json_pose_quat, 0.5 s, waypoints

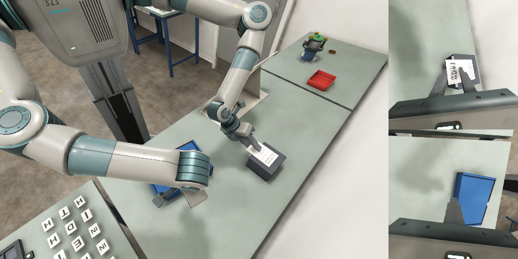R 657 44 137, -24 1 -97, -97 4 24, 0. L 649 402 81, 44 49 -75, 81 14 57, 37. Base. Camera 856 -40 723, -53 34 -78, 55 84 -1
{"right": {"position": [0.657, 0.044, 0.137], "rotation": [0.085, 0.689, -0.715, -0.087], "gripper": 0.000}, "left": {"position": [0.649, 0.402, 0.081], "rotation": [0.035, 0.553, 0.755, 0.352], "gripper": 0.037}, "base": [0.000, 0.000, 0.000]}

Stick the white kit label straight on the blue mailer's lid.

{"left": {"position": [0.649, 0.402, 0.104], "rotation": [0.036, 0.553, 0.755, 0.352]}}
